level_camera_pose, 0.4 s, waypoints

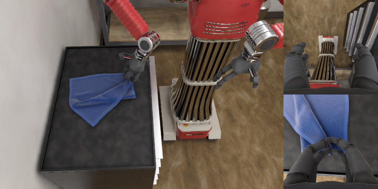R -68 864 670, -41 91 -5, -11 0 99, 0, tips 18 -3 146, 18 6 147, -18 8 146, -18 -8 146. L 365 716 526, 0 100 0, -100 0 -3, 126, tips 18 74 147, 18 -74 147, -18 -74 147, -18 74 147. Camera 908, 0 84 55, 100 0 0
R483716418459591495489500599000t500500500i500500500m500500500r500500500 L591679382500600500400500497126t500500500i500500500m500500500r500500500

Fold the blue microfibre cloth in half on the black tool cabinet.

R484716419460591495488500599000t500533475i500453459m500456465r500545463
